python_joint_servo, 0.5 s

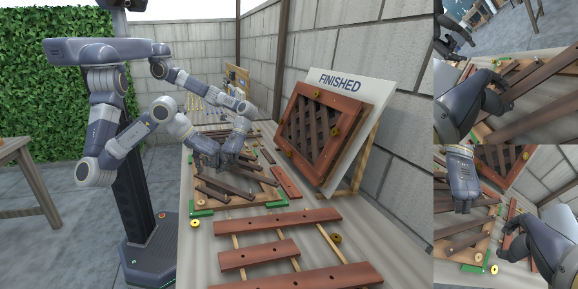R joints 78 38 -67 118 42 -89 3, 438 -286 172, 0 1 -100, 99 17 0, 41, tips 15 19 125, 24 74 125, 6 75 125, -10 40 66, -22 39 59. L joints -1 63 -69 51 92 -74 -74, 473 -111 81, 0 -1 -100, 43 90 -1, 25, tips 16 -26 125, 23 -66 126, 6 -66 125, -11 -43 56, -22 -42 51. Torso joints 633. Base. Camera 599 -843 536, -21 88 -43, 98 21 -4
right.servo_j([1.355, 0.664, -1.162, 2.060, 0.741, -1.545, 0.051])
right.gripper.move(0.041)
right.move_thumb(0.015, 0.019, 0.125)
right.move_index(0.024, 0.074, 0.125)
right.move_middle(0.006, 0.075, 0.125)
right.move_ring(-0.010, 0.040, 0.066)
right.move_little(-0.022, 0.039, 0.059)
left.servo_j([-0.022, 1.097, -1.209, 0.890, 1.610, -1.297, -1.286])
left.gripper.move(0.025)
left.move_thumb(0.016, -0.026, 0.125)
left.move_index(0.023, -0.066, 0.126)
left.move_middle(0.006, -0.066, 0.125)
left.move_ring(-0.011, -0.043, 0.056)
left.move_little(-0.022, -0.042, 0.051)
torso.move(0.633)
base.move(0.000, 0.000, 0.000)

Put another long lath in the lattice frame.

right.move_thumb(0.015, 0.020, 0.125)
right.move_middle(0.006, 0.074, 0.126)
right.move_ring(-0.010, 0.041, 0.066)
right.move_little(-0.021, 0.039, 0.059)
left.servo_j([-0.040, 1.057, -1.209, 0.846, 1.591, -1.264, -1.354])
left.gripper.move(0.011)
left.move_thumb(0.016, -0.038, 0.122)
left.move_index(0.023, -0.061, 0.124)
left.move_middle(0.006, -0.060, 0.123)
left.move_little(-0.021, -0.041, 0.052)
